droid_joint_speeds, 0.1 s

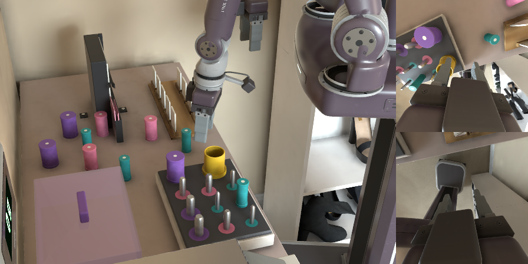R joints -21 -9 31 133 0 26 0, 258 -115 1022, -1 0 -100, 34 -94 0, 56. L joints -11 15 46 106 -2 8 2, 364 132 905, 8 -1 -100, -19 -98 -1, 50. Torso joints 762. Base. Camera 311 1203 1616, 5 -83 -56, -100 -6 0

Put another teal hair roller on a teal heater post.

[0.00, 0.00, 0.00, 0.00, 0.00, 0.00, 0.00, 0.40, -0.45, 0.60, -0.30, -0.70, 0.04, 0.61, -0.10, 0.47, 0.000, 0.000, 0.000, 0.00]
